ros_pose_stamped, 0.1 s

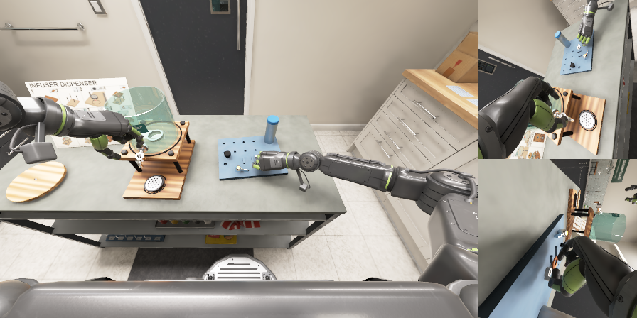R 527 -99 46, 74 21 -64, -27 96 1, 10, tips 18 29 106, 18 65 108, 6 45 65, -10 41 58, -21 41 53. L 382 297 280, 12 13 -98, -70 71 1, 27, tips 15 -18 125, 16 -76 125, 6 -44 74, -10 -40 66, -21 -39 60. Base. Head 0 52. Camera 98 1 600, 62 0 -78, 0 -100 0
right_pose: {position: {x: 0.5267, y: -0.0987, z: 0.0461}, orientation: {x: -0.122, y: 0.897, z: 0.060, w: 0.419}}
right_gripper: {position: 0.0104}
right_thumb: {thumb_x: 0.0178, thumb_y: 0.0292, thumb_z: 0.1059}
right_index: {index_x: 0.0180, index_y: 0.0646, index_z: 0.1079}
right_middle: {middle_x: 0.0062, middle_y: 0.0446, middle_z: 0.0648}
right_ring: {ring_x: -0.0096, ring_y: 0.0410, ring_z: 0.0584}
right_little: {little_x: -0.0214, little_y: 0.0408, little_z: 0.0525}
left_pose: {position: {x: 0.3819, y: 0.2971, z: 0.2799}, orientation: {x: -0.379, y: 0.921, z: 0.038, w: 0.081}}
left_gripper: {position: 0.0265}
left_thumb: {thumb_x: 0.0151, thumb_y: -0.0180, thumb_z: 0.1245}
left_index: {index_x: 0.0155, index_y: -0.0755, index_z: 0.1249}
left_middle: {middle_x: 0.0061, middle_y: -0.0436, middle_z: 0.0743}
left_ring: {ring_x: -0.0099, ring_y: -0.0399, ring_z: 0.0659}
left_little: {little_x: -0.0211, little_y: -0.0392, little_z: 0.0597}
base: {forward: 0.0000, left: 0.0000, turn_left: 0.000}
head: {pan: 0.000, tilt: 0.899}

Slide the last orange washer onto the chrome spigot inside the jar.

right_pose: {position: {x: 0.5264, y: -0.0982, z: 0.0480}, orientation: {x: -0.123, y: 0.898, z: 0.060, w: 0.419}}
right_gripper: {position: 0.0077}
right_thumb: {thumb_x: 0.0168, thumb_y: 0.0299, thumb_z: 0.1059}
right_index: {index_x: 0.0186, index_y: 0.0615, index_z: 0.1072}
right_middle: {middle_x: 0.0062, middle_y: 0.0438, middle_z: 0.0664}
right_ring: {ring_x: -0.0105, ring_y: 0.0419, ring_z: 0.0590}
right_little: {little_x: -0.0214, little_y: 0.0403, little_z: 0.0541}
left_pose: {position: {x: 0.3816, y: 0.2975, z: 0.2797}, orientation: {x: -0.379, y: 0.921, z: 0.038, w: 0.081}}
left_thumb: {thumb_x: 0.0153, thumb_y: -0.0178, thumb_z: 0.1242}
left_index: {index_x: 0.0155, index_y: -0.0757, index_z: 0.1249}
left_middle: {middle_x: 0.0061, middle_y: -0.0439, middle_z: 0.0745}
left_ring: {ring_x: -0.0100, ring_y: -0.0404, ring_z: 0.0659}
left_little: {little_x: -0.0215, little_y: -0.0392, little_z: 0.0602}
base: {forward: -0.0001, left: 0.0002, turn_left: 0.000}
head: {pan: 0.000, tilt: 0.898}
